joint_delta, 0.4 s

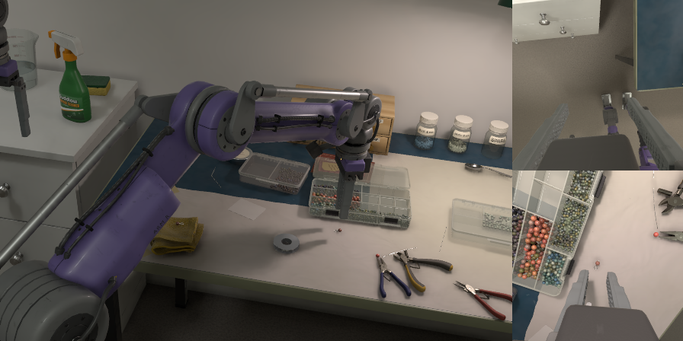R joints 30 56 103 4 84 41, 558 -522 63, -1 1 -100, -95 -31 0, 24. L joints -3 6 103 0 82 3, 427 150 230, 0 0 -100, 0 -100 0, 80. Torso joints 287. Camera -555 -506 838, 84 13 -53, 18 -98 5

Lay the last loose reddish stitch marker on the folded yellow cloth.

R501503502497495500500
